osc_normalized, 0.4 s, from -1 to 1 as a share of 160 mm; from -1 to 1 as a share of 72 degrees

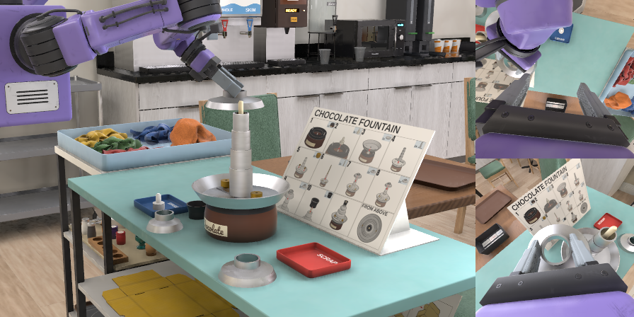R 552 -150 334, 61 -46 -64, -60 -80 1, 58. L 535 -11 462, 0 0 -100, 0 100 0, 94. Base. Camera -310 -1543 537, 51 83 -23, 85 -53 0

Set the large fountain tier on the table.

[0.145, 0.309, -0.496, 0.000, 0.000, 0.000, 0.01, 0.000, 0.000, 0.000, 0.000, 0.000, 0.000, -1.00, 0.000, 0.000, 0.000]
